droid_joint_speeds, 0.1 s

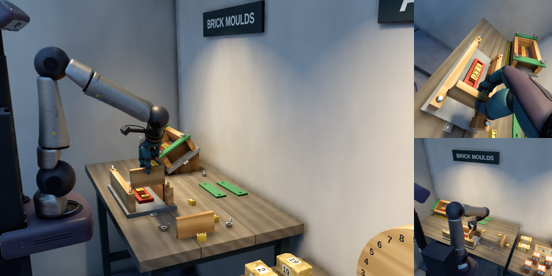R joints 15 4 4 117 40 70 -114, 371 57 155, 0 2 -100, 8 100 2, 12, tips 15 33 124, 24 60 126, 6 61 126, -10 43 56, -22 42 51. Torso joints 614. Base. Camera -68 -1269 575, 45 87 -22, 89 -46 -2

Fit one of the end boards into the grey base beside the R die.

[0.00, 0.04, 0.00, 0.02, 0.02, -0.03, 0.02, 1.00, 0.000, 0.000, 0.000, 0.000, 0.000, 0.000, 0.000, 0.000, 0.000, 0.000, 0.000, 0.000, 0.000, 0.000, 0.000, 0.000, 0.000, 0.000, 0.00]
